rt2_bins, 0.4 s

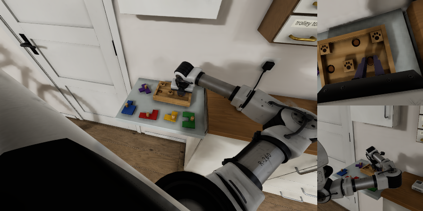R 752 208 42, 41 11 -91, 28 -96 1, 20. Camera 236 42 521, 56 36 -75, 53 -85 0

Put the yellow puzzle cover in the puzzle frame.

0 121 127 134 130 129 126 174
